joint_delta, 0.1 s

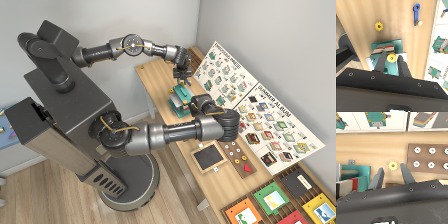R joints 89 39 -122 105 -46 -36 -27, 582 -291 71, 50 -4 -87, -7 -100 0, 46. L joints 97 -24 -140 38 -56 43 33, 625 -44 148, 0 0 -100, 76 -65 0, 31. Torso joints 786. Base. Camera 30 -571 1027, 36 41 -84, 72 -70 -4

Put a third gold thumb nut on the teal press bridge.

R499500500500501500500500 L496499503492491499780483 B500500500
